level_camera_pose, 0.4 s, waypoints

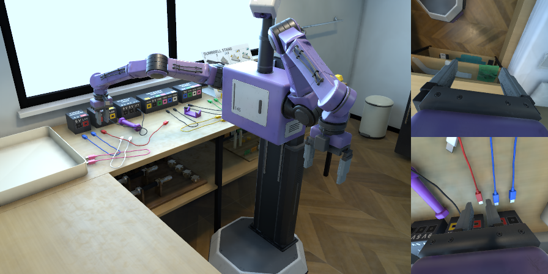R -507 727 1632, -8 99 9, -73 0 -68, 30. L 328 523 843, 0 100 0, 63 0 -77, 94. Base. Camera 801, 0 45 89, 100 0 0
R373682658492599509427500432030 L582631461500600500563500423094 B500500500

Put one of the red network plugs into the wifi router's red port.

R373696658486598514431500428030
